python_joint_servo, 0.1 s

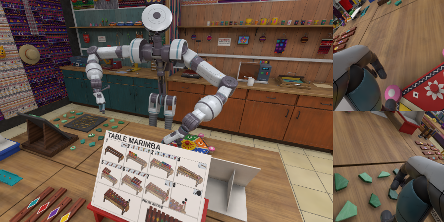R joints 16 89 -42 128 64 -27 3, 423 -349 916, 1 0 -100, 74 67 0, 31, tips 24 22 136, 24 94 137, 9 54 93. L joints 52 60 -62 90 93 -47 -45, 637 339 847, 0 1 -100, -50 87 1, 31, tips 24 -23 135, 25 -94 137, 9 -55 83. Torso joints 560. Base. Camera 1439 609 1536, -85 -32 -43, -35 94 1
right.servo_j([0.286, 1.549, -0.727, 2.229, 1.112, -0.476, 0.055])
right.gripper.move(0.031)
right.move_thumb(0.024, 0.022, 0.136)
right.move_index(0.024, 0.094, 0.137)
right.move_middle(0.009, 0.054, 0.093)
left.servo_j([0.901, 1.052, -1.077, 1.579, 1.631, -0.828, -0.793])
left.gripper.move(0.031)
left.move_thumb(0.024, -0.023, 0.135)
left.move_index(0.025, -0.094, 0.137)
left.move_middle(0.009, -0.055, 0.083)
torso.move(0.560)
base.move(0.000, 0.000, 0.000)

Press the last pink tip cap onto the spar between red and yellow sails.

right.servo_j([0.286, 1.551, -0.727, 2.231, 1.110, -0.474, 0.058])
right.move_index(0.024, 0.093, 0.137)
right.move_middle(0.009, 0.055, 0.093)
left.servo_j([0.928, 1.136, -1.084, 1.746, 1.592, -0.834, -0.660])
left.gripper.move(0.033)
left.move_thumb(0.024, -0.022, 0.136)
left.move_index(0.024, -0.095, 0.138)
left.move_middle(0.009, -0.055, 0.092)
